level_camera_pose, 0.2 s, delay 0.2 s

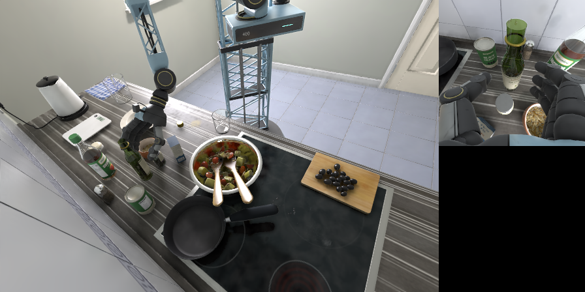R -369 513 486, -40 56 -73, -88 -1 48, 86, tips 0 -55 176, 30 54 178, 0 54 178, -30 54 178. Camera 635, -10 73 67, 99 13 0
R408628371460556427412499548086t500500500i500500500m500500500r500500500

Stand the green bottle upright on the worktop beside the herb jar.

R414619384460556427412499548092t500496500i500502500m500503500r500503500
